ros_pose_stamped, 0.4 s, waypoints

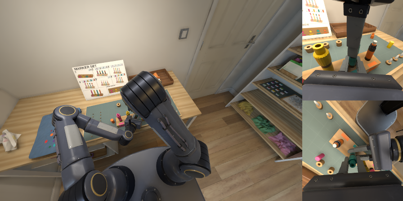R 443 -28 131, 0 0 -100, -77 64 0, 23. L 444 -28 80, 81 -43 -39, -47 -88 0, 21. Base. Camera 45 -20 758, 59 -17 -79, -28 -96 0
right_pose: {position: {x: 0.4429, y: -0.0282, z: 0.1312}, orientation: {x: 0.423, y: -0.906, z: 0.000, w: 0.001}}
right_gripper: {position: 0.0232}
left_pose: {position: {x: 0.4437, y: -0.0283, z: 0.0801}, orientation: {x: 0.808, y: -0.202, z: 0.537, w: 0.135}}
left_gripper: {position: 0.0206}
base: {forward: 0.0000, left: 0.0000, turn_left: 0.000}

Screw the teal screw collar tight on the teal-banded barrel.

right_pose: {position: {x: 0.4426, y: -0.0279, z: 0.1313}, orientation: {x: 0.096, y: -0.995, z: 0.000, w: 0.002}}
right_gripper: {position: 0.0382}
left_pose: {position: {x: 0.4433, y: -0.0285, z: 0.0794}, orientation: {x: 0.808, y: -0.202, z: 0.537, w: 0.135}}
left_gripper: {position: 0.0165}
base: {forward: -0.0001, left: 0.0001, turn_left: 0.000}
